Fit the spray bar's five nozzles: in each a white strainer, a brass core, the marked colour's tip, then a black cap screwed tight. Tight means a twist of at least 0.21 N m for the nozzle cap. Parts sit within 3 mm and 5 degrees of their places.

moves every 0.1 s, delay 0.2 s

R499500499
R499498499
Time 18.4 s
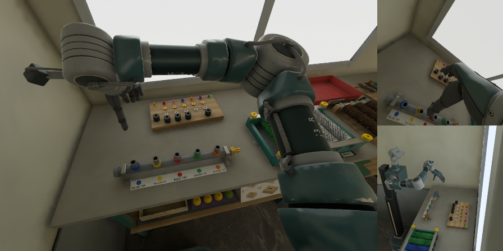C549 R457578328500600500484500599096t515488623i521606624m504606625r487607622l472604602e543540318 E490547

R499494498e500495500
R499489498e500489500
R499483498e500484500
R499479499e500481500
R499474499e500478500
R499475499e500477500
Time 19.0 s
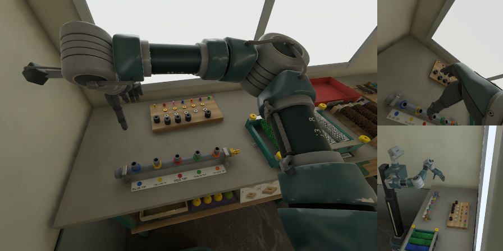C549 R457577328500600499484501599096t515488623i521606624m504606625r487607622l472604602e543538317 E490547

R499477499e500478500
R499479499e500479500
R500478498e500480500
R500480498e500481500
R499481499e500482500
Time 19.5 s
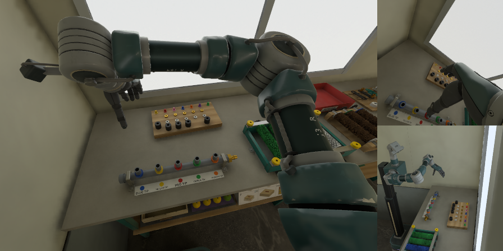C549 R457576328500600499484501599096t515488623i521606624m504606625r487607622l472604602e543537317 E490547

R499482499e500482500
R499481498e500482500
R499481498e500483500
R499483499e500484501
R499482499e500482501
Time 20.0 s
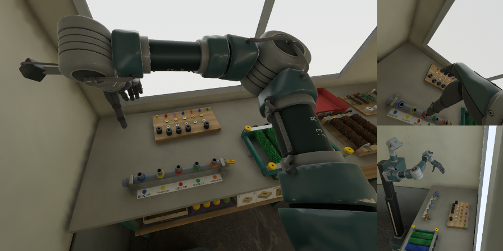C549 R457576328500600499484500599096t515488623i521606624m504606625r487607622l472604602e543538317 E490547

R499479498e500479500
R499480498e500480500
R499480498e500481500
R499480499e500481500
R499480499e500482500
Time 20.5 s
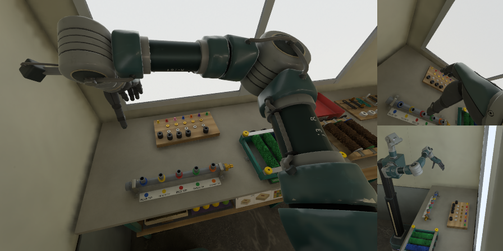C549 R457576328500600499484501599096t515488623i521606624m504606625r487607622l472604602e543539317 E490547

R499482499e500483501
R499482498e500482501
R499484498e500482501
R499488498e500486501
R499494498
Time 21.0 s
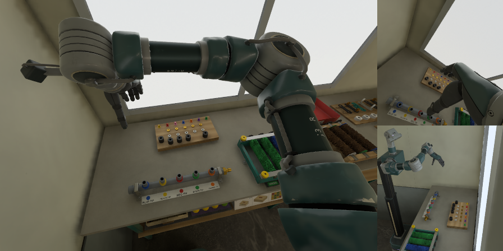C549 R457577328500600499484500599096t515488623i521606624m504606625r487607622l472604602e543538317 E490547

hold
hold
hold
hold
hold
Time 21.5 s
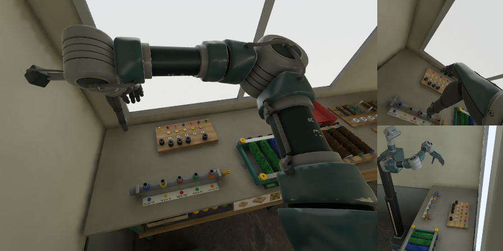C549 R457578328500600499484501599096t515488623i521606624m504606625r487607622l472604602e543540317 E490547

hold
R498502496498500501500
R496506492494499503500
R494510487490499505500
R493513483487499507500e505513502
R491514477482499509500e509518503
R489514472478499512500e509522503
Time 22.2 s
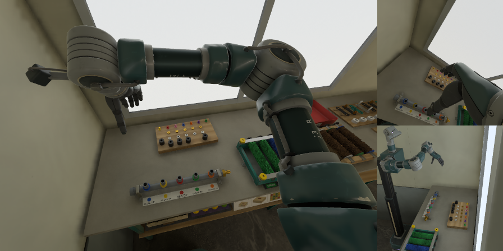C549 R455581324494599489482510598096t515488623i521606624m504606625r487607622l472604602e545544318 E490547

R488513468474500514500e511528503
R488510464471501515500e512532502
R488504461467502517500e514534501
R489496460463504518500e516539498
R491487462459505519500e518542496
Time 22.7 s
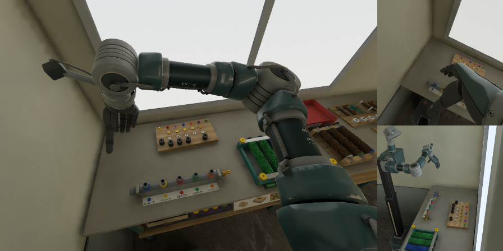C549 R449587306472580447475548584096t515488623i521606624m504606625r487607622l472604602e551559319 E490547

R493478467456508519500e520543493
R496470475453510519500e521547489
R500462487449512519500e522546485
R505459501446513518500e524547481
R511459517444515517500e525546477
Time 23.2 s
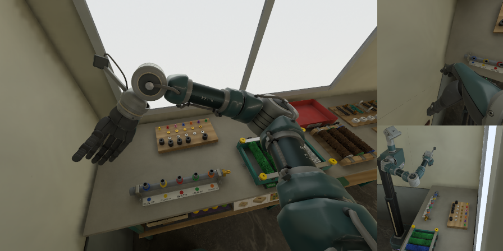C549 R444571288443496418457587525096t515488623i521606624m504606625r487607622l472604602e561581315 E490547

R518463532442516515500e527544473
R525471547440517514500e527542469
R531484560439517512500e527540465
R537501568438517511500e527536462
R542519571438516510500e528532459
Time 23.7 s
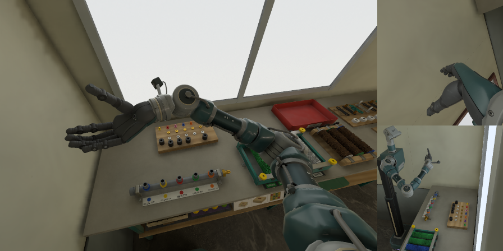C549 R453551307438425478435566462096t515488623i521606624m504606625r487607622l472604602e574603301 E490547

R547537569438516509500e528527457
R550553562438515508500
R551567551439514507500
R551578538440513506500
R550585523442512505500
